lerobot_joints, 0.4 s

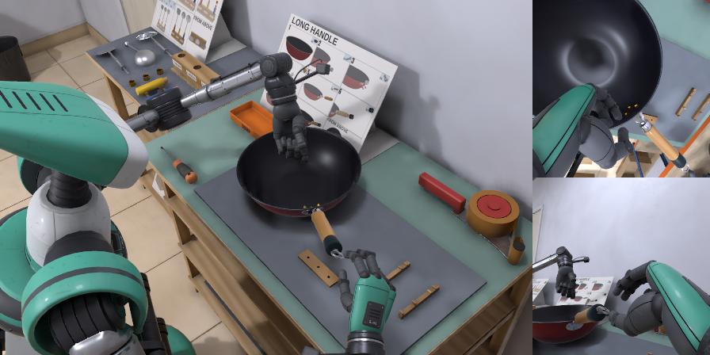R joints 29 41 13 97 134 -64 -38, 551 -261 181, 15 94 -32, 57 18 80, 23, tips 15 28 124, 24 66 125, 6 66 125, -10 40 66, -21 39 60. L joints 95 31 -51 81 96 -98 123, 598 38 187, -18 -91 -37, -19 -34 92, 5, tips 18 -32 107, 18 -62 108, 6 -44 74, -10 -41 66, -21 -39 60. Torso joints 109. Base. Camera 261 -769 952, 21 70 -68, 93 -36 -8
{"right_j1.pos": 29.2, "right_j2.pos": 41.1, "right_j3.pos": 12.7, "right_j4.pos": 96.6, "right_j5.pos": 133.8, "right_j6.pos": -64.1, "right_j7.pos": -38.0, "right_grip.pos": 24, "right_thumb_x.pos": 14.7, "right_thumb_y.pos": 27.6, "right_thumb_z.pos": 124.2, "right_index_x.pos": 24.1, "right_index_y.pos": 65.7, "right_index_z.pos": 125.5, "right_middle_x.pos": 5.8, "right_middle_y.pos": 66.4, "right_middle_z.pos": 125.5, "right_ring_x.pos": -9.6, "right_ring_y.pos": 39.9, "right_ring_z.pos": 65.8, "right_little_x.pos": -20.9, "right_little_y.pos": 39.3, "right_little_z.pos": 59.6, "left_j1.pos": 95.4, "left_j2.pos": 31.1, "left_j3.pos": -51.0, "left_j4.pos": 80.5, "left_j5.pos": 96.3, "left_j6.pos": -97.7, "left_j7.pos": 123.3, "left_grip.pos": 6, "left_thumb_x.pos": 17.7, "left_thumb_y.pos": -32.5, "left_thumb_z.pos": 106.8, "left_index_x.pos": 17.8, "left_index_y.pos": -61.6, "left_index_z.pos": 108.1, "left_middle_x.pos": 6.5, "left_middle_y.pos": -43.9, "left_middle_z.pos": 73.9, "left_ring_x.pos": -9.6, "left_ring_y.pos": -40.6, "left_ring_z.pos": 66.5, "left_little_x.pos": -21.2, "left_little_y.pos": -39.4, "left_little_z.pos": 59.6, "t1.pos": 108.7, "forward.pos": 0.0, "left.pos": 0.0, "turn_left.pos": 0.0}

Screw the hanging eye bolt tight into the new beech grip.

{"right_j1.pos": 34.1, "right_j2.pos": 37.8, "right_j3.pos": 11.9, "right_j4.pos": 91.1, "right_j5.pos": 135.1, "right_j6.pos": -72.2, "right_j7.pos": -48.4, "right_grip.pos": 24, "right_thumb_x.pos": 14.7, "right_thumb_y.pos": 27.6, "right_thumb_z.pos": 124.2, "right_index_x.pos": 24.0, "right_index_y.pos": 65.8, "right_index_z.pos": 125.5, "right_middle_x.pos": 5.8, "right_middle_y.pos": 66.5, "right_middle_z.pos": 125.5, "right_ring_x.pos": -9.9, "right_ring_y.pos": 40.4, "right_ring_z.pos": 65.5, "right_little_x.pos": -21.5, "right_little_y.pos": 39.2, "right_little_z.pos": 59.0, "left_j1.pos": 95.3, "left_j2.pos": 31.1, "left_j3.pos": -51.1, "left_j4.pos": 80.4, "left_j5.pos": 96.3, "left_j6.pos": -97.6, "left_j7.pos": 123.1, "left_grip.pos": 5, "left_thumb_x.pos": 17.8, "left_thumb_y.pos": -32.4, "left_thumb_z.pos": 106.8, "left_index_x.pos": 17.8, "left_index_y.pos": -61.3, "left_index_z.pos": 108.0, "left_middle_x.pos": 6.4, "left_middle_y.pos": -43.5, "left_middle_z.pos": 73.7, "left_ring_x.pos": -9.6, "left_ring_y.pos": -40.1, "left_ring_z.pos": 66.2, "left_little_x.pos": -21.0, "left_little_y.pos": -39.5, "left_little_z.pos": 59.6, "t1.pos": 108.8, "forward.pos": 0.0, "left.pos": 0.0, "turn_left.pos": 0.0}
